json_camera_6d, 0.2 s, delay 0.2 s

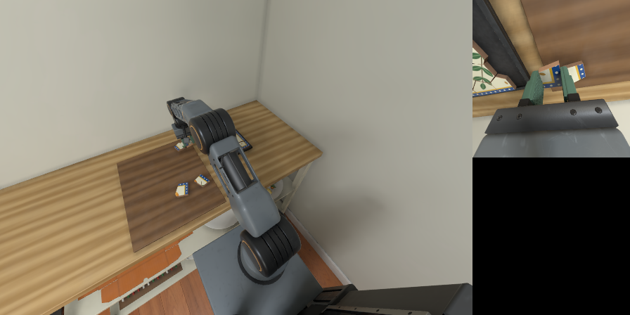R -239 -83 830, -1 65 76, -87 37 -32, 32. Base. Camera 646, 0 -64 -76
{"arm": {"position": [-0.239, -0.083, 0.830], "rotation": [0.488, 0.667, -0.563, -0.873, 0.368, -0.320], "gripper": 0.032}, "base": [0.000, 0.000, 0.000]}

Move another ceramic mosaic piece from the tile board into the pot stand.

{"arm": {"position": [-0.184, -0.121, 0.876], "rotation": [0.530, 0.649, -0.546, -0.848, 0.407, -0.340], "gripper": 0.028}, "base": [0.000, 0.000, 0.000]}
